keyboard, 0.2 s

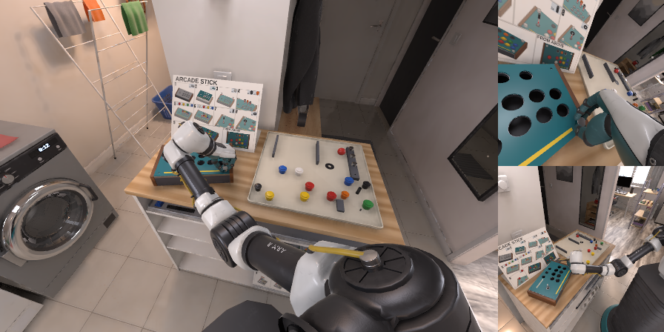R -88 536 557, 0 100 1, 79 0 61, 9, tips 13 36 123, 23 56 124, 5 65 126, -10 42 56, -22 42 51. Base. Head -38 42. Camera 610, 1 69 73, 100 -2 0

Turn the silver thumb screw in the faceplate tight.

> x9
